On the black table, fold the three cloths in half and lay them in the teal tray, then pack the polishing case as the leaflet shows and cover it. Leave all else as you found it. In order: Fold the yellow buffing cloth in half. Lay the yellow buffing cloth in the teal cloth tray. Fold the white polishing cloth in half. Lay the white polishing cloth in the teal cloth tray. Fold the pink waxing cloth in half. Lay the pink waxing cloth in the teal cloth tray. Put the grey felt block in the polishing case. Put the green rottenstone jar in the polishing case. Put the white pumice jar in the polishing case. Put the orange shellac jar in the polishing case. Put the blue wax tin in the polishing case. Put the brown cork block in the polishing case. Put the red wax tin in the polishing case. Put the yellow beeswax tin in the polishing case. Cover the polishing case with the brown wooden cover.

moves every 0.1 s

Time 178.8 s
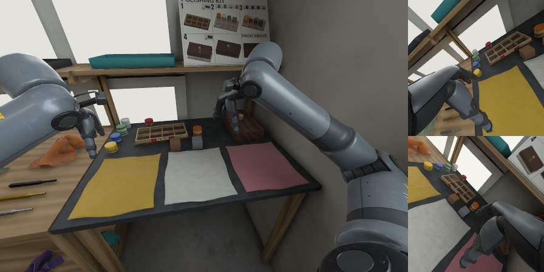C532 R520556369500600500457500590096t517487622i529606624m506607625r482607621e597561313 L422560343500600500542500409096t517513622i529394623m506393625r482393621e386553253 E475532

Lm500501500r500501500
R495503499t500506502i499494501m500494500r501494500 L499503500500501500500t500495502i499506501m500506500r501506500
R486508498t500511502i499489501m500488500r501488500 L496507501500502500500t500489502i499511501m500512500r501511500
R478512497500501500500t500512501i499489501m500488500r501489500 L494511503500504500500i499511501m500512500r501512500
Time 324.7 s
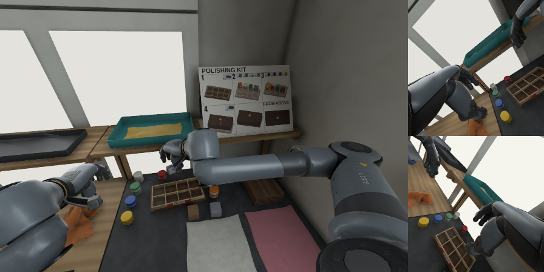C532 R472592352483597519435474572055t517511624i527583624m506583624r484583621e588560320 L427591325494595531524532408056t517489623i527417625m506417625r484417621e381582220 E475532

R498537497500493500500e506513495 L515537488498488500500
R498537498500493501500e504513495 L514538489498489500500
R499538498500494500500e504516495 L513539490498490500500
R499538498500494500500e502517495 L512539492498490500500
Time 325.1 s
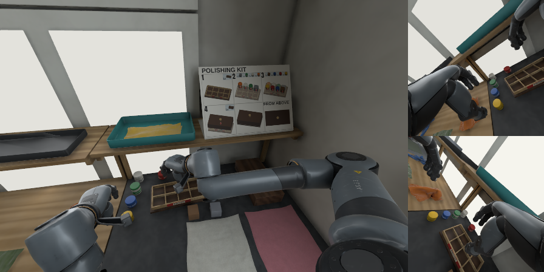C532 R472608351481597517428474565055t517511624i527583624m506583624r484583621e589566318 L432607320489596527539529413056t517489623i527417625m506417625r484417621e385591221 E475532

R500538499500494500500 L511540494498490500500
R500536499500495500500 L510539495498491500500
R500535499500495500500 L508537496498492500500e511516503
R499533499500495501500 L507535497498493499500e510513503
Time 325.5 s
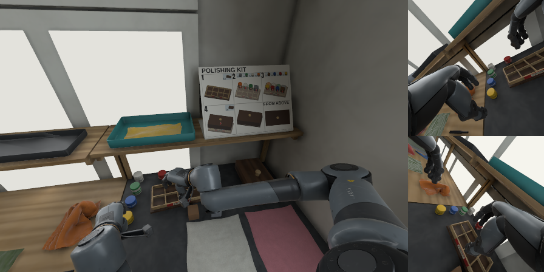C532 R471624351480597516423474559055t517511624i527583624m506583624r484583621e589573316 L436623318486596523551527418056t517489623i527417625m506417625r484417621e391599223 E475532

R500531499500496501500 L506532499499494499500
R501526499500497500500 L505528499499495500500
R500515500500498500500 L503517499499497500500
R500505500
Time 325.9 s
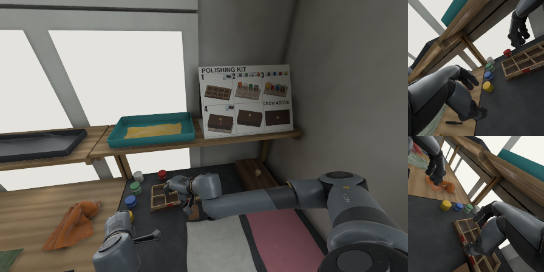C532 R471633351479597515421474556055t517511624i527583624m506583624r484583621e589579314 L438633318485597521556526421056t517489623i527417625m506417625r484417621e395604223 E475532

hold
hold
hold
hold
Re500504498
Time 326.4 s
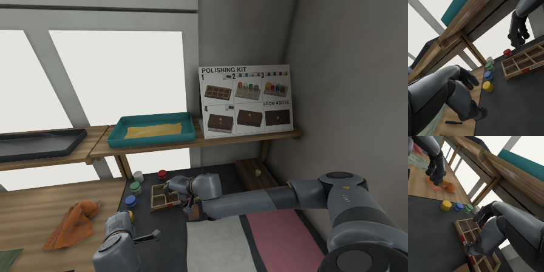C532 R471633351479597515421474556055t517511624i527583624m506583624r484583621e589579314 L438633318485597521556526421056t517489623i527417625m506417625r484417621e395604223 E475532

Re500517491 L500500500
R499500500e499529485
Re498535481
Re495536478
